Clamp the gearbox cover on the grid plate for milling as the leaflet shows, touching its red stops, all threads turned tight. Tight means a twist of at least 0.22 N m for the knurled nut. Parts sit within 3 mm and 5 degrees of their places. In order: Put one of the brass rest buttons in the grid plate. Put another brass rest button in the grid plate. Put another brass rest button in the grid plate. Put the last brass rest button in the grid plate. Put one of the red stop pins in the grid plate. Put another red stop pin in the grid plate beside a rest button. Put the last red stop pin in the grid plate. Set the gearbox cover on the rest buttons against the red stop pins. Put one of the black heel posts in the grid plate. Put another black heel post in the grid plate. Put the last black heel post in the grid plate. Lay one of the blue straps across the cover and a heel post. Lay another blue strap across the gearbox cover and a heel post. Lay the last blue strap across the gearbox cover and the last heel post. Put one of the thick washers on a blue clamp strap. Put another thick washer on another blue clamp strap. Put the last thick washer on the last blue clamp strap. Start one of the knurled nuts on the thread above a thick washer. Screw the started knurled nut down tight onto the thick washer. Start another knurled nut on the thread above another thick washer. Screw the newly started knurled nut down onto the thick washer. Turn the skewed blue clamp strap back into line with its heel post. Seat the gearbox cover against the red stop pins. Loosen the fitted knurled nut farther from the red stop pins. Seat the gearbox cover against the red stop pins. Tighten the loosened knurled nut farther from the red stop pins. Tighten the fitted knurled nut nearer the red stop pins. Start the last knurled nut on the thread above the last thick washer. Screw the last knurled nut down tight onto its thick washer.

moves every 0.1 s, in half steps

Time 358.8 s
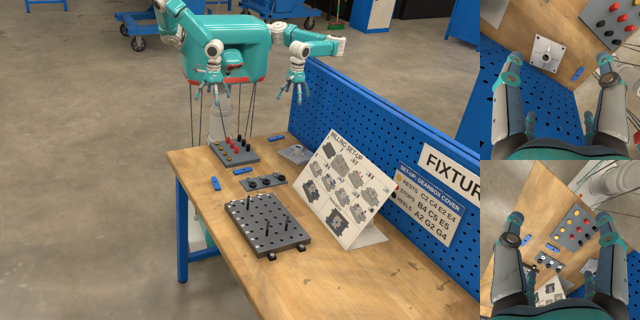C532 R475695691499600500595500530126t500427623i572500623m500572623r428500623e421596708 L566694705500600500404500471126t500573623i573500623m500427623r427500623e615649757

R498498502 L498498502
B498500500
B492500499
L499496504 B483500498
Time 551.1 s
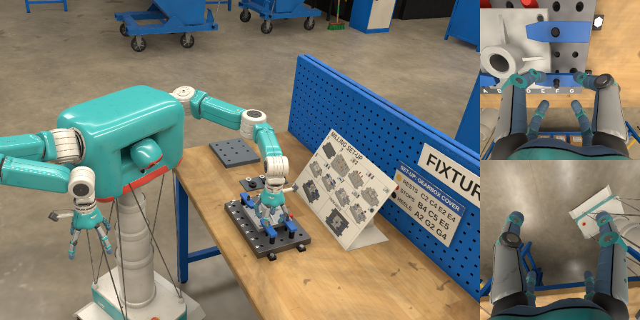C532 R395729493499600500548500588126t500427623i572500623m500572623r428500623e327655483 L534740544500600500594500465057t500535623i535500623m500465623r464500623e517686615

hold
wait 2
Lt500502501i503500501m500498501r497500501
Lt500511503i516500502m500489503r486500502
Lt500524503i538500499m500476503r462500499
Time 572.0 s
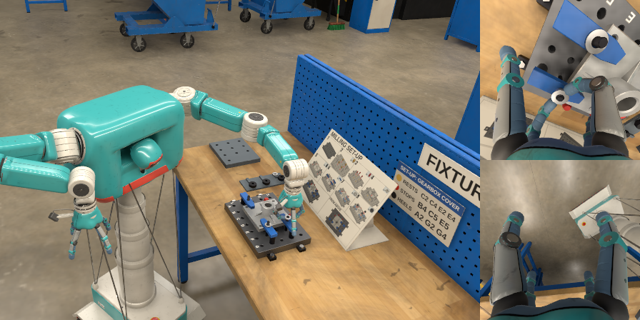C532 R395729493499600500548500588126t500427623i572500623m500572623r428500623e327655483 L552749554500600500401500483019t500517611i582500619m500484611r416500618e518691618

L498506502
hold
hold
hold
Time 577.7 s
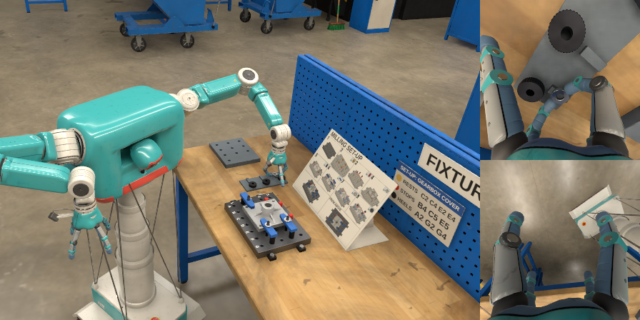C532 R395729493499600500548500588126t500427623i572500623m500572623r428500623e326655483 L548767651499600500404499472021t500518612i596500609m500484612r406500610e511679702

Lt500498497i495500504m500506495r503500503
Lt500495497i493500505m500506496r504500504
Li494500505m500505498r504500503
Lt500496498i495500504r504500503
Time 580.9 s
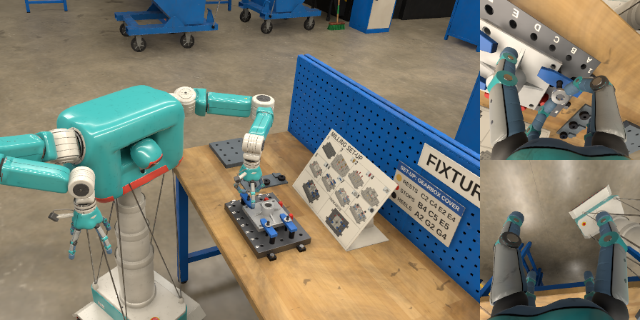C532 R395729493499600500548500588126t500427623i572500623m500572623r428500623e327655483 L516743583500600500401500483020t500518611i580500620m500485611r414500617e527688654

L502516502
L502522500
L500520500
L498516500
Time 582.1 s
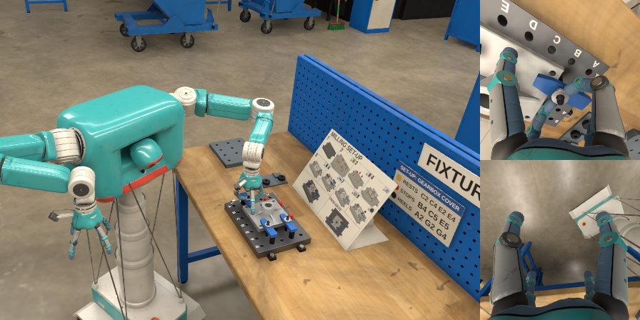C532 R395729493499600500548500588126t500427623i572500623m500572623r428500623e327655483 L517751582500600500401500483020t500518611i580500620m500485611r414500617e527692654

L500494502t500501500m500501500
L500494500t500502500m500498500
Lt500502500m500497500
Lt500503500m500496500r501500501
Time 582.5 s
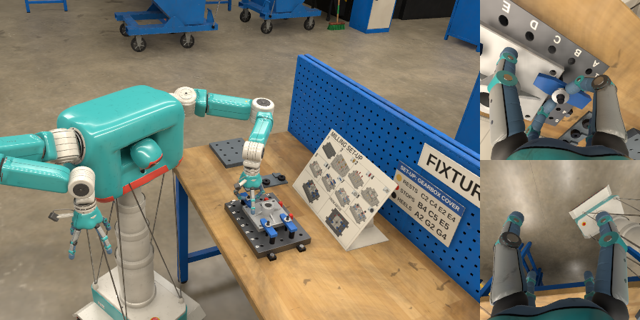C532 R395729493499600500548500588126t500427623i572500623m500572623r428500623e327655483 L517750582500600500401500483024t500520611i580500620m500483612r414500616e527692654

Lt500507500i505500497m500491500r498500499
L498496502t500505500i510500494r494500496
L498492502t500503500i511500493r494500495
L498482500i510500493r493500494
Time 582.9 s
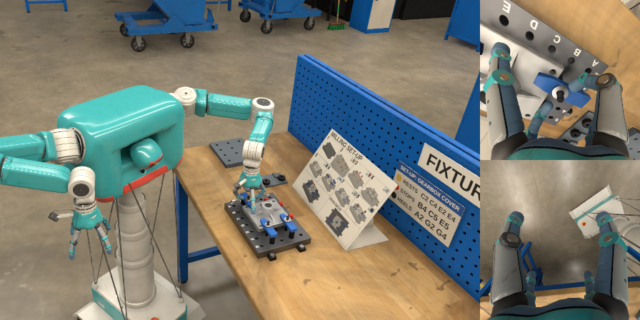C532 R395729493499600500548500588126t500427623i572500623m500572623r428500623e327655483 L517749582500600500401500483037t500525611i589500615m500475612r410500614e527691654

L498474500i508500494r494500495
L500470500i506500495r494500495
L500472500m500500499r494500495
Li502500498r497500497
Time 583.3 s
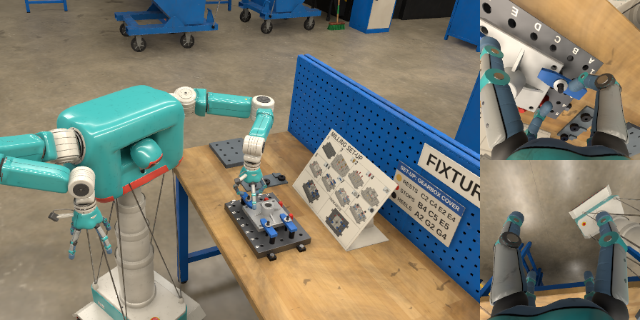C532 R395729493499600500548500588126t500427623i572500623m500572623r428500623e327655483 L517744582500600500401500483038t500525611i595500609m500474611r405500609e527689654

L498494502
hold
Lr499500499
Lm500500501
Lt500505505i497500502m500495505r503500502
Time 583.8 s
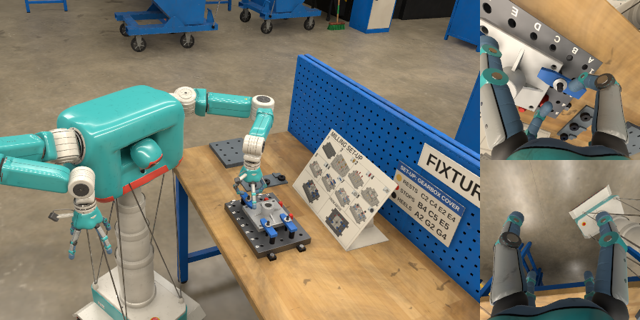C532 R395729493499600500548500588126t500427623i572500623m500572623r428500623e327655483 L517744582500600500401500483038t500525611i596500609m500474611r404500608e527688654

Lt500516511i490500508m500480513r510500508
Lt500532513i482500512m500468513r518500512
Lt500540508i480500512m500462508r520500512
Li484500509r516500509
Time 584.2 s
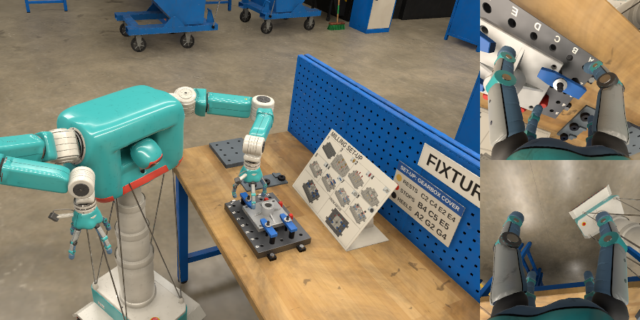C532 R395729493499600500548500588126t500427623i572500623m500572623r428500623e327655483 L517744583500600500401500483106t500560625i579500620m500441625r421500620e527688654

Lt500519498m500481498
Lr504500502
hold
L500496502t500496500i495500500m500503499r505500500
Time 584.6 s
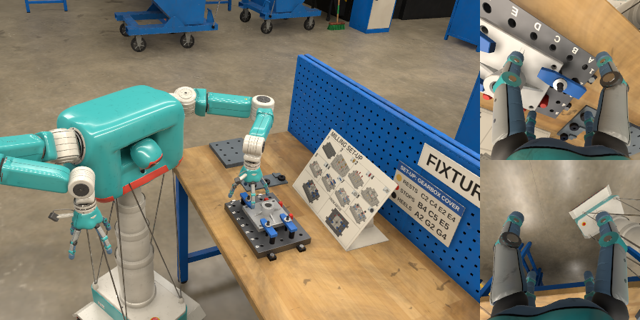C532 R395729493499600500548500588126t500427623i572500623m500572623r428500623e327655483 L517744583500600500401500483126t500572623i573500623m500428623r427500623e527688654

L502488516t500487500i488500500m500511500r512500500
L504480534500496500500m500511500r512500500
L508484562500476500500t500490500i489500500m500511500r511500500
L509494586500454500500t500494500i489500500m500511500r511500500
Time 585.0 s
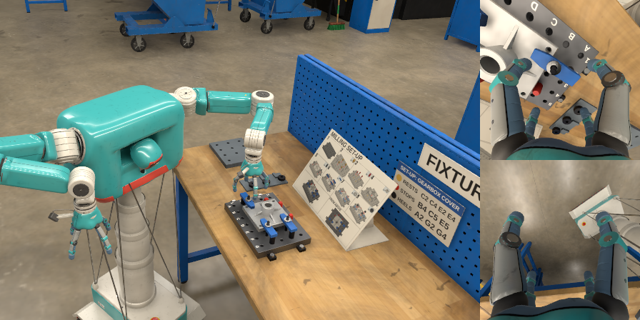C532 R395729493499600500548500588126t500427623i572500623m500572623r428500623e327655483 L518742590500600500403500476106t500559623i561500623m500440624r440500624e527686661

L513502602500438500500t500495500i489500500m500511500r511500500
L514508606500430502500t500496500i489500500m500511500r511500500e473474607
L514516604500428502500t500495500i489500500m500511500r511500500e468474600
L513526600500430500500t500493500i489500500m500511500r511500500e462476593
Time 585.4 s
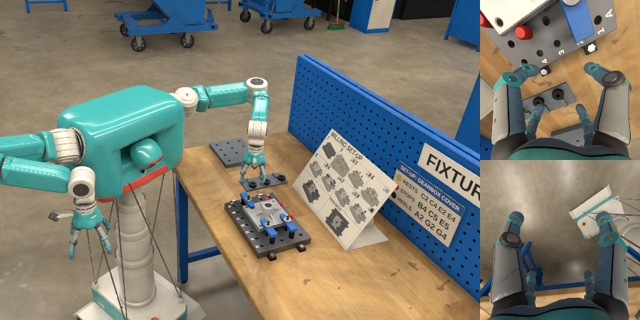C532 R395729493499600500548500588126t500427623i572500623m500572623r428500623e327655483 L521745614500600500431500428086t500553624i547500624m500454624r453500624e522681683

L511540592500432500500t500492500i489500500m500511500r511500500e461480581
L510546578500438500500t500491500i489500500m500511500r511500500
L506544552500458502500t500492500i495500500m500505500r505500500
L504536526500478500500t500491500i495500500m500505500r505500500
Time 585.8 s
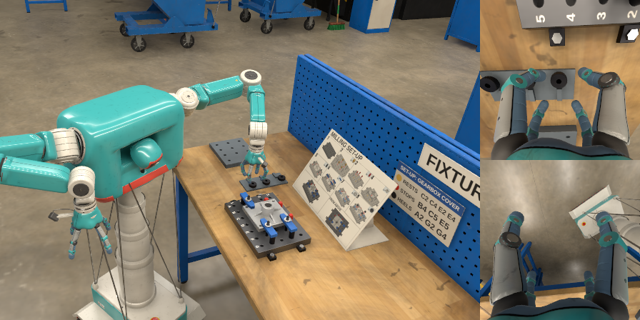C532 R395729493499600500548500588126t500427623i572500623m500572623r428500623e327655483 L523754628500600499463499407066t500543624i537500624m500464624r463500624e515679697

L500520510t500498499i495500499m500505499r505500499
L498506502502498500500t500491498i483500495m500517495r517500495
Lt500495500i499500500m500501500r501500500
Lt500491499i491500498m500509498r509500498
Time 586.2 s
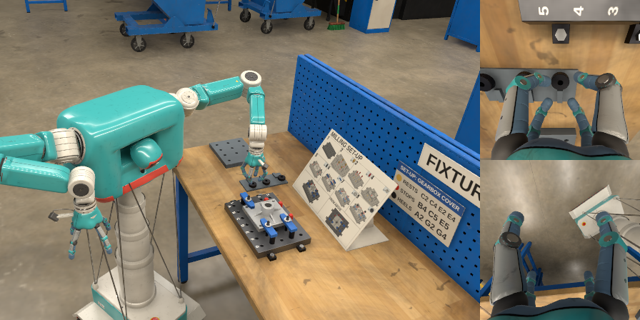C532 R395729493499600500548500588126t500427623i572500623m500572623r428500623e327655483 L523756629500600500465500406049t500535623i528500622m500472622r472500622e515680697

L500498500t500498501i501500502m500499502r499500502
L500506498t500496500
L500516498t500496500
L498526498t500496500
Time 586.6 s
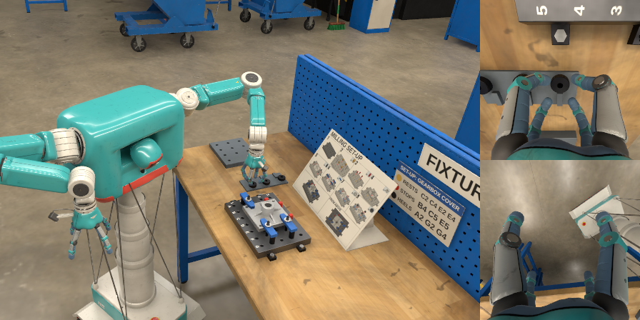C532 R395729493499600500548500588126t500427623i572500623m500572623r428500623e327655483 L523759629500600500465500406044t500530623i528500623m500473623r472500623e515681696

L500528500t500498500i496500499m500503499r504500499
L500524500t500496499i491500497m500509497r509500497
L498516500t500499500i498500499m500502499r502500499
L498508500i503500501m500497501r497500501
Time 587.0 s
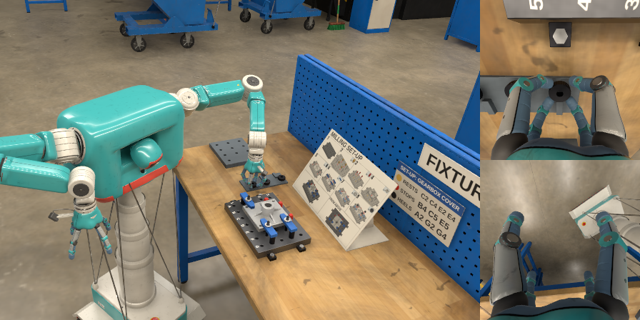C532 R395729493499600500548500588126t500427623i572500623m500572623r428500623e327655483 L523764628500600500465500406037t500527622i523500622m500477622r477500622e516684695

hold
hold
hold
Lt500496500i495500500m500505500r505500500
hold
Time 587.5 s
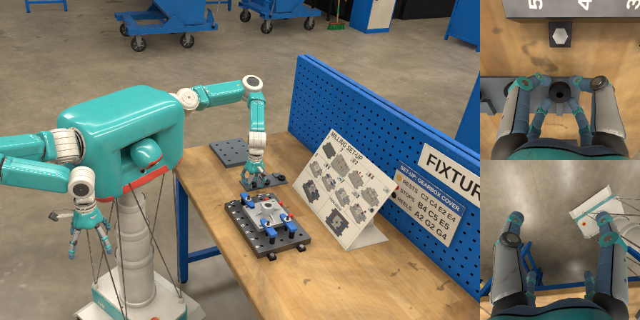C532 R395729493499600500548500588126t500427623i572500623m500572623r428500623e327655483 L523764628500600500465500406039t500526623i526500623m500474623r474500623e516684695

Lt500496500
Lt500496500i495500500m500505500r505500500
Lt500496500i495500500m500505500r505500500
Lt500496500i495500500m500505500r505500500
Lt500501500i498500499m500502499r502500499
Lt500495498i491500496m500509496r510500496
Lt500490496i483500492m500517492r517500492
Lt500486493i479500489m500521489r521500489
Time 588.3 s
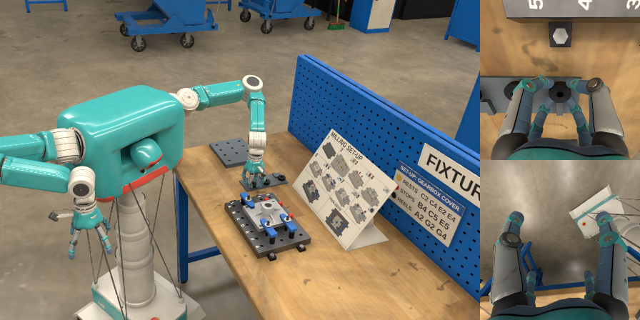C532 R395729493499600500548500588126t500427623i572500623m500572623r428500623e327655483 L523764628500600500465500406028t500521623i521500623m500480623r480500623e516684695

Lt500487494m500520490
Lt500488494
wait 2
L500478500
L499456496
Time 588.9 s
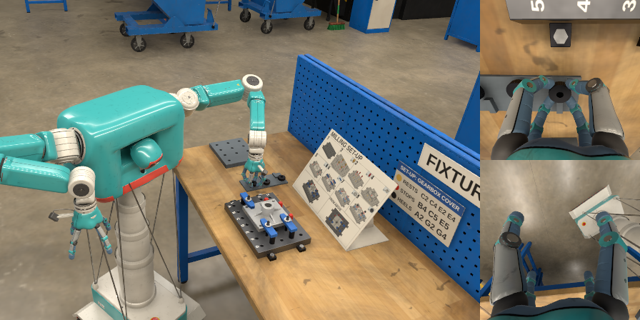C532 R395729493499600500548500588126t500427623i572500623m500572623r428500623e327655483 L523761628500600500465500406027t500521622i520500623m500480623r480500623e516684695

L501432479500496500500
L505420458500492500500
L508420428500484500500
L511428405500480500500
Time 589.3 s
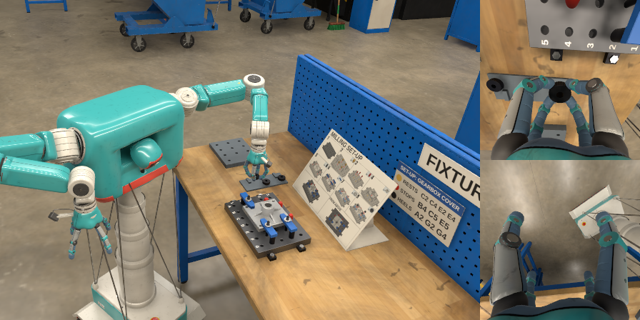C532 R395729493499600500548500588126t500427623i572500623m500572623r428500623e327655483 L524746617500600500473500404027t500521622i520500623m500480623r480500623e519681690

L512440391500478500500e539508403
L512450384500478500500
L512460380500478500500
L511468378500478500500
